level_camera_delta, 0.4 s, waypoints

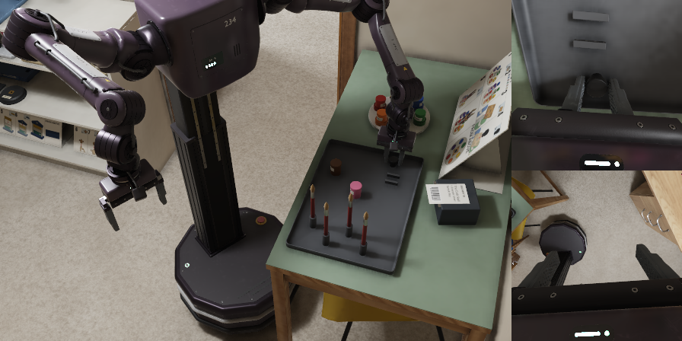R -340 1018 844, 0 100 0, -82 0 -58, 110. L 338 1420 1340, 0 100 0, -93 0 37, 33. Base. Camera 1447, -6 73 68, 100 8 0

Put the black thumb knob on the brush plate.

R500500500500500500500 L501501500499500500491 B500500500
